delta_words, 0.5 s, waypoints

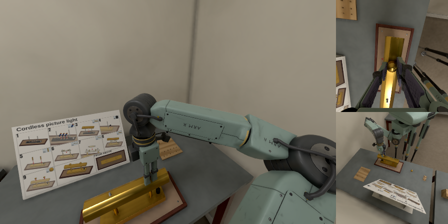R -68 357 265, 0 100 0, 55 0 -84, 23. Base. Camera 518, 0 41 91, 100 0 0

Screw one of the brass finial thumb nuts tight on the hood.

R tipaway 0 open 14 B500500500
